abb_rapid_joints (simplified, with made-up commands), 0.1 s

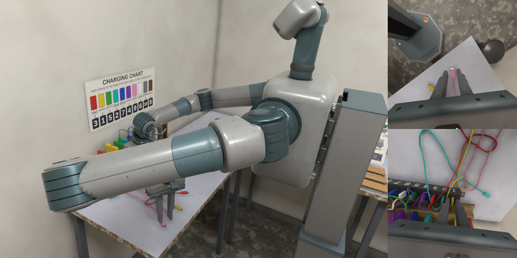R joints 73 7 -91 84 -124 81 -100, 665 62 67, 30 1 -95, 0 100 1, 18. L joints 76 47 -109 138 -119 78 67, 375 206 50, 0 0 -100, 47 88 0, 28. Torso joints 765. Base. Camera -48 805 733, 44 -80 -41, -86 -50 6
T_ROB_R: MoveAbsJ [72.9,7.3,-90.9,83.9,-124.0,81.2,-100.3], v10, fine, tool0;
T_ROB_R: g_MoveTo 18.0;
T_ROB_L: MoveAbsJ [76.1,47.1,-109.1,137.8,-118.8,78.4,67.3], v10, fine, tool0;
T_ROB_L: g_MoveTo 28.0;
Set_torso [765.1];
Set_base [0.0,0.0,0.0];

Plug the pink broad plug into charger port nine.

T_ROB_R: MoveAbsJ [74.2,7.8,-90.2,86.5,-123.0,83.1,-99.1], v150, fine, tool0;
T_ROB_L: MoveAbsJ [73.3,46.2,-110.3,135.4,-122.2,77.1,65.6], v150, fine, tool0;
Set_base [0.0,-0.1,0.0];
